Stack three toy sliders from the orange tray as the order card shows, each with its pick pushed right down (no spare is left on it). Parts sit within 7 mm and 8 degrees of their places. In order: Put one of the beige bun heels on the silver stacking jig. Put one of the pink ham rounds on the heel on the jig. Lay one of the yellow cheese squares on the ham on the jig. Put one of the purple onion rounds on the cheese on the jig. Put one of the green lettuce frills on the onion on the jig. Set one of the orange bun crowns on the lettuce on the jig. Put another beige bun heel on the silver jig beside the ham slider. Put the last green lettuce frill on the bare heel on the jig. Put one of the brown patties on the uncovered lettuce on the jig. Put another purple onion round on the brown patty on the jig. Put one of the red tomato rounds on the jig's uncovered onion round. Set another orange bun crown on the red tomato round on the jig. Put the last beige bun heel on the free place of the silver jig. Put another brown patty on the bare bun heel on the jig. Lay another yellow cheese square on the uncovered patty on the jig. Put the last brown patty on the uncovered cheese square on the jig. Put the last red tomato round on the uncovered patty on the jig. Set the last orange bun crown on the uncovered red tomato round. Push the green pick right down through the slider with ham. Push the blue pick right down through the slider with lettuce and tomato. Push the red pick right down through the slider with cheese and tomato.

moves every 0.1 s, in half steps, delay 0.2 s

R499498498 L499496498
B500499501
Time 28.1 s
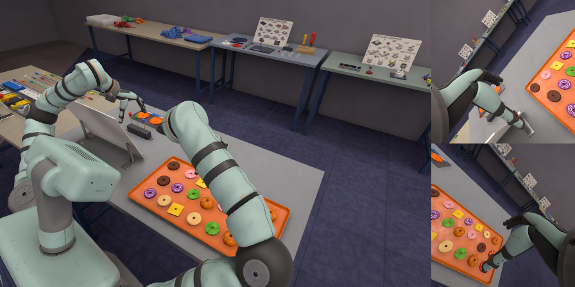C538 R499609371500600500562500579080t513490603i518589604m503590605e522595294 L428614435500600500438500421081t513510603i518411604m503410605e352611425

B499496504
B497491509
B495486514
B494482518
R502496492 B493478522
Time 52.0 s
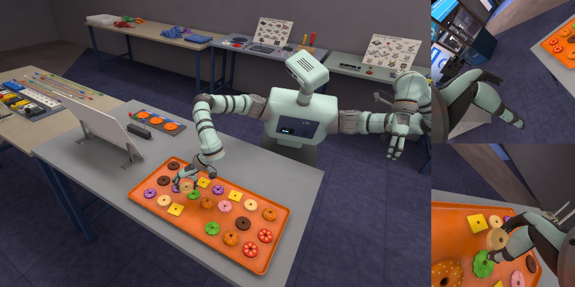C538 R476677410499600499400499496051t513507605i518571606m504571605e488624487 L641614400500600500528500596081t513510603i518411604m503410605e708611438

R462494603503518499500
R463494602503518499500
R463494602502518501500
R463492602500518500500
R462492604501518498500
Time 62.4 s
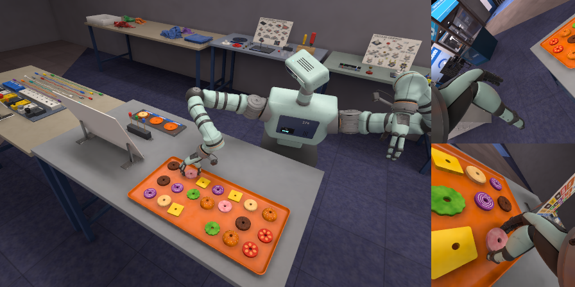C538 R478693443499600500400499494053t513506605i518571606m503573605e478631513 L641614400500600500528500596081t513510603i518411604m503410605e708611438

Rt500504500i500500499m500501500
R501496503
R501478503t500504500i500498500m500499500
R497456507m500498500
R485440530498506499500
R471434557500514500500i500497500
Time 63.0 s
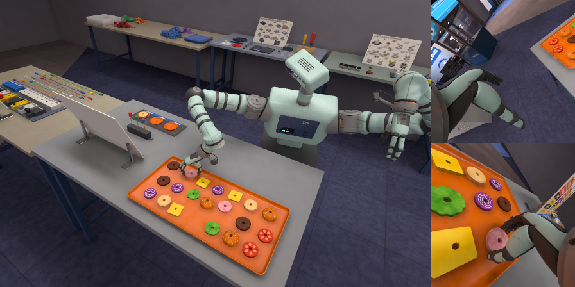C538 R478691443499600500400499494052t513507605i518572605m503572605e478630514 L641614400500600500528500596081t513510603i518411604m503410605e708611438

R458448578500522500500
R450468592500524500500
R448482597502526501500
R448488597502526501500
R446488596500526500500
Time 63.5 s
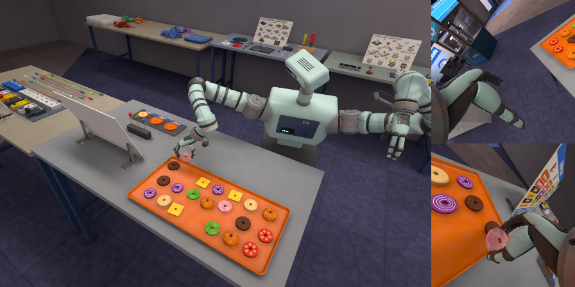C538 R468677462499600499401499510051t513507605i518571605m503571605e481623536 L641614401500600500528500596081t513510603i518411604m503410605e708611438

R448488597500526500500
R449488598502526501500e527494559
R448488597502526501500e527498555
R448488597502526501500e527496549
R448488597502526501500e528496542
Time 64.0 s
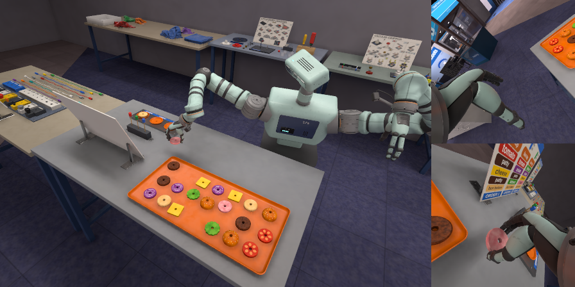C538 R454675486499600500405500532051t513507605i518571605m503571605e488620552 L641614400500600500528500596081t513510603i518411604m503410605e708611438

R448488597502520501500e528498540
R447488595502512501500e529500539
R445488594499506502500e526502535
R441488592e522506531
R437488591e515508522
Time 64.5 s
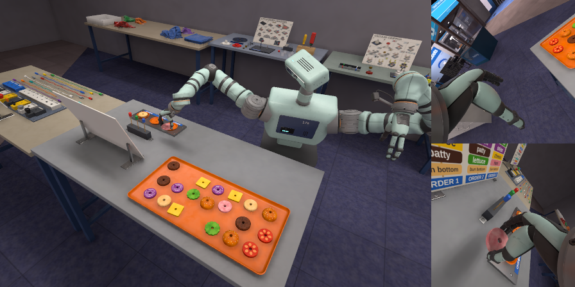C538 R439673512500600500414500550051t513507605i518571605m503571605e496620566 L641614400500600500528500596081t513510603i518411604m503410605e708611438

R434490587e508510512
R432488584502500501500e498512504
R429486580e489514495
R425488579e482514486
R423490578e473516476
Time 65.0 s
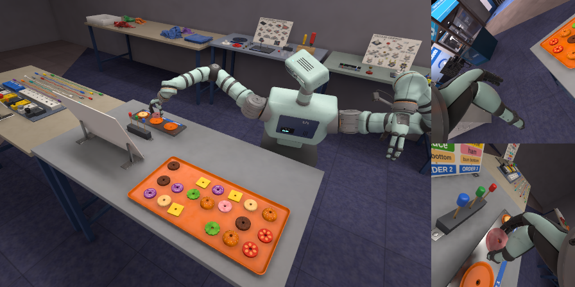C538 R421671537500600500414500551051t513507605i518571605m503571605e500622572 L641614400500600500528500596081t513510603i518411604m503410605e708611438

R421492577e467518466
R425496573e460520457
R441504557
R459512539
R478510521
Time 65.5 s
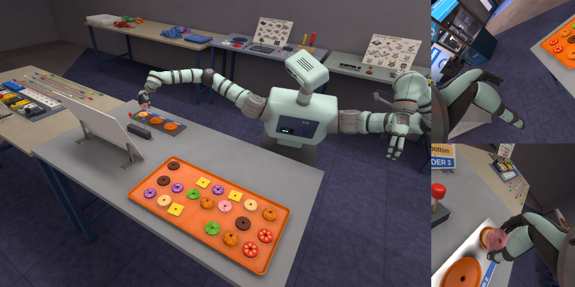C538 R399670559501600500414501552051t513507605i518571605m503571605e492627564 L641614400500600500528500596081t513510603i518411604m503410605e708611438

R493504506
R501500498
hold
hold
hold
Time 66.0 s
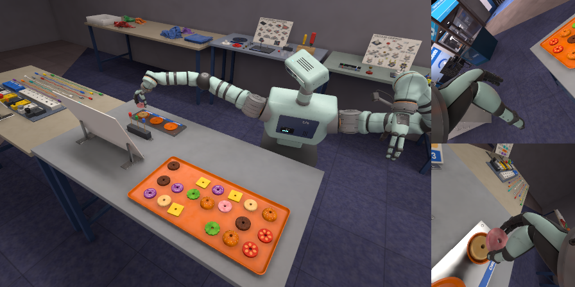C538 R393673564500600500414500551051t513507605i518571605m503571605e488630559 L641614400500600500528500596081t513510603i518411604m503410605e708611438

hold
hold
R504494500
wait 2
Rt501504500i499498500
hold
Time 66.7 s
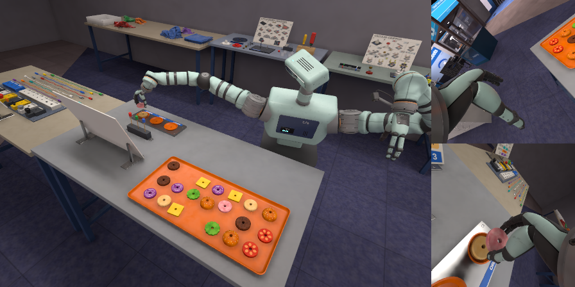C538 R394673564500600500414499551051t513507605i518571605m503571605e488630559 L641614400500600500528500596081t513510603i518411604m503410605e708611438

R502500501
R503516499
R502534496
R503540499
R502538501
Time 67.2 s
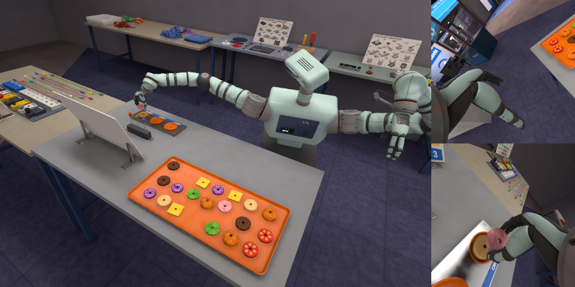C538 R394676564500600501414499551051t514507605i517571605m503571605e488630559 L641614400500600500528500596081t513510603i518411604m503410605e708611438

R504530502
R504520500t500503500i500498500
R504512502t500501500i500499500m500499500
R502504501t500499500i500501500m500501500
R502500501t500499500i500502500m500502500e500510500
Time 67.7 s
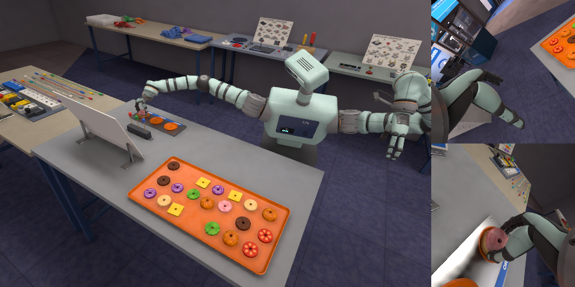C538 R394686563500600500414499551052t514507605i517571605m503571605e488633560 L641614400500600500528500596081t513510603i518411604m503410605e708611438

Rt500498500i500502500m500503500
Rt500497500i500503500m500503500
Rt500496500i500504500m500505500
hold
R504494502i500502500m500502500
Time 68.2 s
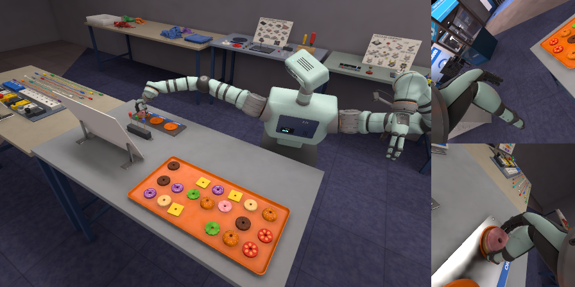C538 R393686563500600500414499551057t513504605i517574605m503575605e488635560 L641614400500600500528500596081t513510603i518411604m503410605e708611438

R504478502t499499500i500501500
R505460498
R524450480
R549448458t500499500
R567458440e539468541
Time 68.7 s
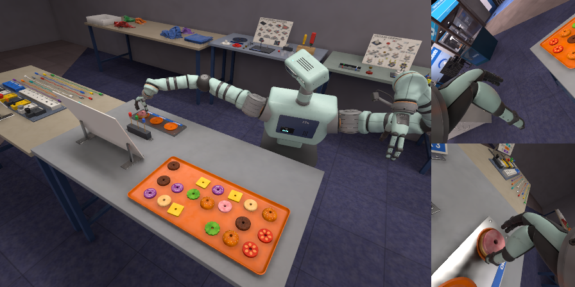C538 R394681562500600500414500551063t513502605i517577606m503578605e488633560 L640614400500600500528500596081t513510603i518411604m503410605e708611438

R578476429e536478537
R580490425e529482528
R580498425e523482517
R579500423e514484508
R578500420e506486501
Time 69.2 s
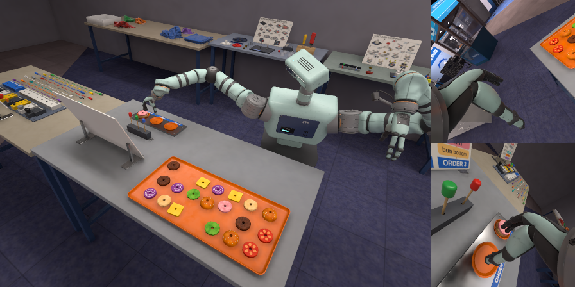C538 R413674544498600501414498551064t513501605i517577606m503578605e498625570 L641614400500600500528500596081t513510603i518411604m503410605e708611438

R576500419e499486493
R572500418i500499500m500499500e490488483
R565500419499488497500i501500500e489492485
R557500427499472497500t500503500i500498500e492500492
R554500430499464497500i500498500m500498500e493504495
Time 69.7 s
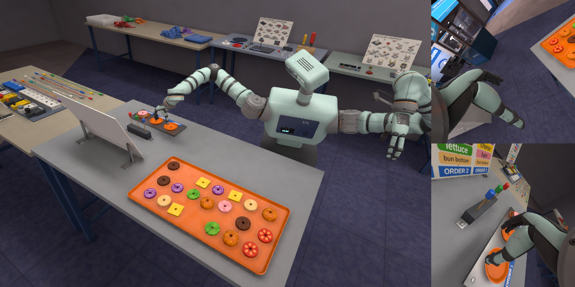C538 R433675522498600501414498550063t513501605i518577606m503577605e499621570 L641614400500600500528500596081t513510603i518411604m503410605e708611438

R550500430498462499500t500502500m500499500
R548500429498462499500t500499500
R548498429499462497500t500501500i500499500m500499500
R550500430499462497500t500504500i500498500
R550500430498462499500t500504500e479510478
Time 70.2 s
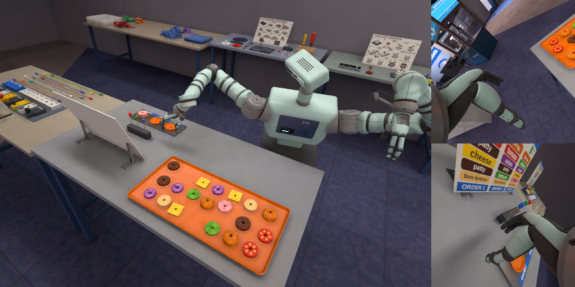C538 R447675502498600500402498519060t513503605i518575605m503576605e498621568 L641614400500600500528500596081t513510603i518411604m503410605e708611438

R547498431498462499500t500499500i500500499e476512475
R547498431498464499500t500498500i500501500e476506470
R548500429498462499500e474504463
R548500429500462500500e475504461
R547498431500462500500e474504459
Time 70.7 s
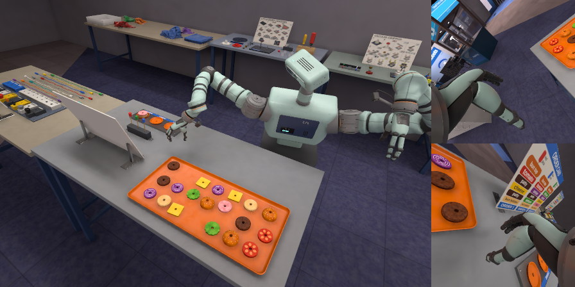C538 R459676482499600500401499483058t513504605i518574605m503575605e492622562 L641614400500600500528500596081t513510603i518411604m503410605e708611438

R547498431498464499500
R547498431498464499500
R549500432498462499500
R547498431498462499500
R547498431498462499500
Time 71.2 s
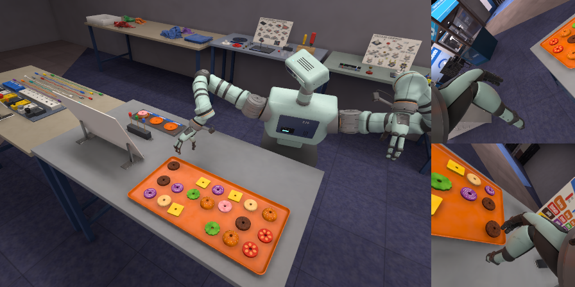C538 R473676461499600500416499446058t513504605i518575605m503575605e485623548 L641614400500600500528500596081t513510603i518411604m503410605e708611438

R547498431500462500500
R546500433500464500500
R547502431498464499500
R544506432498464499500
R538512442498474499500
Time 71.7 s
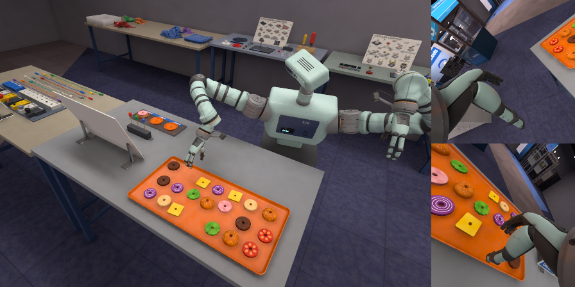C538 R485677443499600500437499422058t513504605i518575605m503575605e481623535 L641614400500600500528500596081t513510603i518411604m503410605e708611438

R532520455
R519518476
R506510492
R500502500
hold
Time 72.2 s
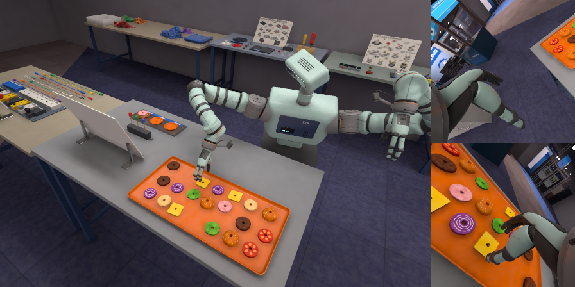C538 R493682430500600500449499414058t513504605i518575605m503575605e479625521 L641614400500600500528500596081t513510603i518411604m503410605e708611438

hold
R501498503
hold
R501512503
R501528503
R501536503
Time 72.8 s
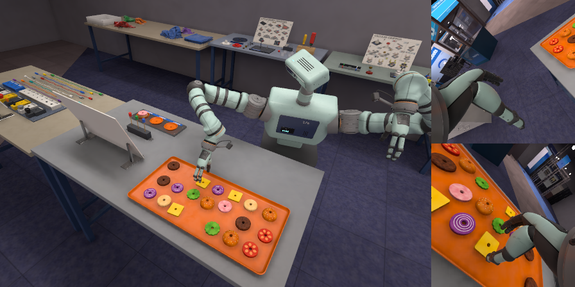C538 R493683430500600499449499414058t513504605i518575605m503575605e479625521 L641614400500600500528500596081t513510603i518411604m503410605e708611438

R501536503i500499500m500498500
R502528501t500506500i500496500m500495500
R502518501t500510500
R501508503i500496500m500495500
Rt500503500i500495500m500495500
